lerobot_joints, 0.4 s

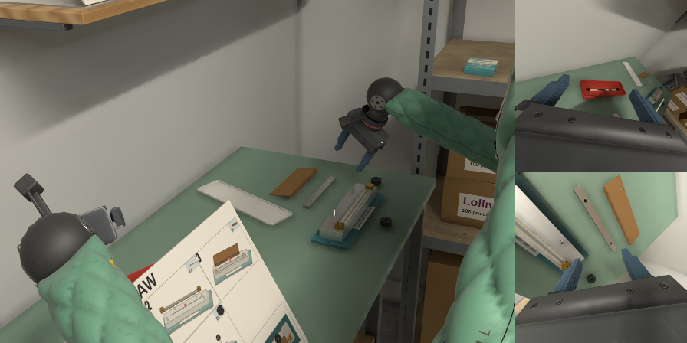R joints -13 21 19 116 19 -81 104, 567 -558 935, 44 -16 -88, 82 -33 47, 72. L joints 6 46 -13 115 -100 43 -21, 719 270 1129, 58 -72 -38, -70 -68 22, 110. Torso joints 941. Base. Camera 116 865 1584, 41 -81 -42, -90 -44 -3
{"right_j1.pos": -13.0, "right_j2.pos": 20.9, "right_j3.pos": 19.4, "right_j4.pos": 116.2, "right_j5.pos": 19.1, "right_j6.pos": -80.7, "right_j7.pos": 104.0, "right_grip.pos": 65, "left_j1.pos": 6.1, "left_j2.pos": 45.6, "left_j3.pos": -13.1, "left_j4.pos": 115.5, "left_j5.pos": -99.9, "left_j6.pos": 43.3, "left_j7.pos": -20.6, "left_grip.pos": 100, "t1.pos": 941.1, "forward.pos": 0.0, "left.pos": 0.0, "turn_left.pos": 0.0}

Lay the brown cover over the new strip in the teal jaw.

{"right_j1.pos": -9.9, "right_j2.pos": 38.4, "right_j3.pos": 4.3, "right_j4.pos": 112.4, "right_j5.pos": 21.1, "right_j6.pos": -82.8, "right_j7.pos": 79.0, "right_grip.pos": 65, "left_j1.pos": 6.0, "left_j2.pos": 45.6, "left_j3.pos": -13.1, "left_j4.pos": 115.5, "left_j5.pos": -99.9, "left_j6.pos": 43.3, "left_j7.pos": -20.7, "left_grip.pos": 100, "t1.pos": 941.5, "forward.pos": 0.0, "left.pos": 0.0, "turn_left.pos": 0.0}
